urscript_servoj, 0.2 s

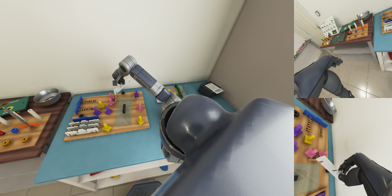R joints 59 61 -53 86 37 -77 -11, 585 -429 168, 11 -35 -93, 99 16 6, 0, tips 15 40 124, 24 54 126, 6 55 125, -10 42 56, -22 42 51. L joints 93 77 -44 115 86 -101 14, 354 394 283, 0 0 -100, -100 0 0, 96, tips 15 12 123, 21 -106 124, 4 -106 125, -13 -107 122, -28 -104 102. Torso joints 486. Base. Head -52 44. Camera 83 -65 601, 44 -57 -70, -79 -62 0
servoj([1.0262, 1.0716, -0.9302, 1.5041, 0.6500, -1.3513, -0.1841]) # right
rq_move(255) # right
set_thumb([0.015, 0.040, 0.124]) # right
set_index([0.024, 0.054, 0.126]) # right
set_middle([0.006, 0.055, 0.125]) # right
set_ring([-0.010, 0.042, 0.056]) # right
set_little([-0.022, 0.042, 0.051]) # right
servoj([1.6232, 1.3361, -0.7678, 2.0101, 1.4931, -1.7709, 0.2358]) # left
rq_move(0) # left
set_thumb([0.015, 0.012, 0.123]) # left
set_index([0.021, -0.106, 0.124]) # left
set_middle([0.004, -0.106, 0.125]) # left
set_ring([-0.013, -0.107, 0.122]) # left
set_little([-0.028, -0.104, 0.102]) # left
set_torso([0.486])
set_base([0.000, 0.000, 0.0000])
set_head([-0.9057, 0.7688])

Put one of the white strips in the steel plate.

servoj([1.1151, 1.0471, -0.9130, 1.5452, 0.6100, -1.3959, -0.1659]) # right
set_thumb([0.017, 0.057, 0.117]) # right
set_index([0.022, 0.045, 0.122]) # right
set_middle([0.005, 0.047, 0.121]) # right
set_ring([-0.011, 0.042, 0.056]) # right
set_little([-0.021, 0.042, 0.051]) # right
set_base([0.000, 0.000, -0.0001])
